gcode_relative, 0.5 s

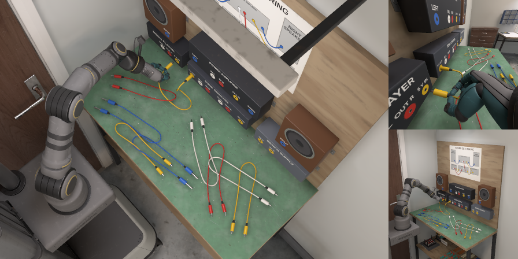R 587 102 114, 68 5 -74, -8 -99 -14, 0, tips 14 28 90, 16 41 91, 6 38 52. Base. Camera 93 -588 1593, 26 28 -92, 74 -68 0

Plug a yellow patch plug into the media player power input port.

G91 G1 X3.7 Y-0.8 Z-1.6 A0.1 B5.4 C-2.4 S0.3
